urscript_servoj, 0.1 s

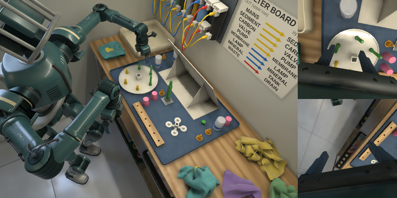R joints 106 30 -86 104 -74 98 -104, 408 -82 1095, 0 0 -100, 0 100 0, 110. L joints 88 87 -84 111 84 -90 -116, 394 450 992, 12 9 -99, 64 -76 1, 65. Torso joints 403. Base. Camera 640 -503 1877, -12 59 -80, 96 27 6
servoj([1.8418, 0.5183, -1.4952, 1.8177, -1.2887, 1.7127, -1.8125]) # right
rq_move(0) # right
servoj([1.5305, 1.5105, -1.4659, 1.9378, 1.4588, -1.5624, -2.0171]) # left
rq_move(105) # left
set_torso([0.403])
set_base([0.000, 0.000, 0.0000])

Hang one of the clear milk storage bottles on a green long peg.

servoj([1.5163, 1.4641, -1.4533, 1.7668, 1.4059, -1.5331, -2.1067]) # left
set_base([0.000, 0.000, 0.0001])
